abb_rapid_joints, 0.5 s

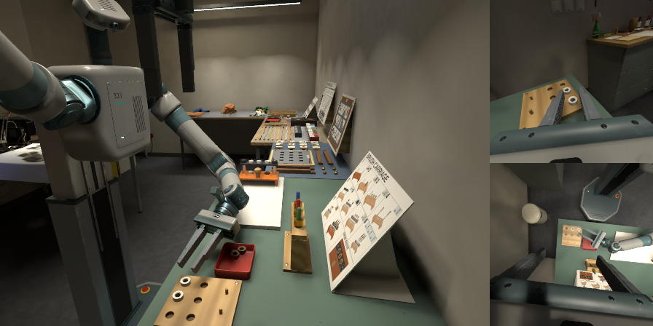R joints 135 58 -101 110 -58 108 -125, 463 -348 512, 0 0 -100, 0 100 0, 128. L joints 40 7 -72 88 95 -45 119, 420 -276 62, -29 -89 -35, -95 31 0, 36. Torso joints 761. Base. Camera 698 -831 528, -20 93 -30, 98 20 -3
T_ROB_R: MoveAbsJ [135.2,58.0,-100.7,109.7,-57.8,108.0,-125.4], vmax, fine, tool0;
T_ROB_R: g_MoveTo 128.0;
T_ROB_L: MoveAbsJ [40.0,7.5,-71.6,87.6,94.7,-45.1,119.4], vmax, fine, tool0;
T_ROB_L: g_MoveTo 35.9;
Set_torso [761.2];
Set_base [0.0,0.0,0.0];

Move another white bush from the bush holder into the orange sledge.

T_ROB_L: MoveAbsJ [38.3,5.1,-71.9,83.3,94.9,-44.7,115.9], vmax, fine, tool0;
